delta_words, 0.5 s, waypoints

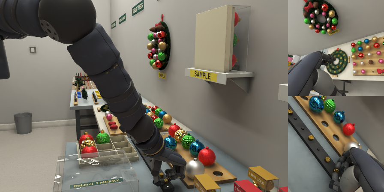R 64 380 667, 0 100 0, 81 0 59, 4, tips 18 32 107, 18 59 108, 6 43 74, -10 40 66, -21 39 59. L -292 -51 1285, 0 100 0, -73 0 -69, 96, tips 15 12 123, 21 -106 124, 4 -106 125, -13 -107 122, -28 -104 102. Base. Camera 377, 0 18 98, 100 0 0

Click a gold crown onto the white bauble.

R right 1 up 26 close 4t500502499i501497499m500500495r500500495l500501496 B500500500
